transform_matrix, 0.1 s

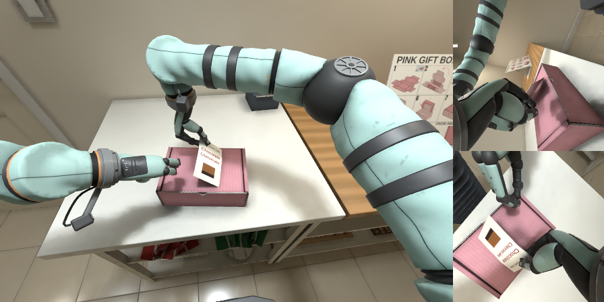R 508 -10 983, -16 -69 -71, 15 69 -71, 0, tips 12 34 104, 17 42 105, 4 43 104. L 426 76 984, 50 -23 -83, -1 96 -27, 2, tips 13 -33 103, 17 -47 105, 3 -48 105. Base. Head -8 38. Camera 170 -11 1322, 66 -11 -74, -14 -99 3
right matrix: -0.977 0.145 -0.159 0.508 0.215 0.692 -0.689 -0.010 0.010 -0.707 -0.707 0.983; gripper: 0.000; thumb: 0.012 0.034 0.104; index: 0.017 0.042 0.105; middle: 0.004 0.043 0.104
left matrix: -0.863 -0.005 0.504 0.426 -0.140 0.963 -0.229 0.076 -0.485 -0.268 -0.833 0.984; gripper: 0.002; thumb: 0.013 -0.033 0.103; index: 0.017 -0.047 0.105; middle: 0.003 -0.048 0.105
base: 0.000 0.000 0.000
head: -0.140 0.657

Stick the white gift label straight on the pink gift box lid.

right matrix: -0.976 0.136 -0.167 0.510 0.215 0.680 -0.701 -0.005 0.018 -0.720 -0.693 0.973; thumb: 0.012 0.042 0.101; index: 0.017 0.034 0.102; middle: 0.004 0.040 0.102
left matrix: -0.864 -0.005 0.504 0.427 -0.140 0.963 -0.229 0.075 -0.485 -0.268 -0.833 0.984; gripper: 0.000; thumb: 0.013 -0.034 0.104; index: 0.017 -0.044 0.106; middle: 0.003 -0.044 0.105
